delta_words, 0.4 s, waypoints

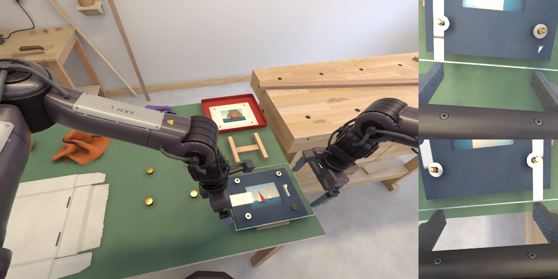R 296 556 280, -22 98 -4, -18 0 98, 110. L 41 556 233, 22 97 4, 18 0 -98, 110. Base. Head 2 50. Camera 603, 0 77 64, 100 0 0

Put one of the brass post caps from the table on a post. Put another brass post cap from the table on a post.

R left 30 up 30 away 9 cw 8 tipright 1 close 40 L left 23 up 29 away 1 ccw 8 tipleft 1 close 43 B500500500
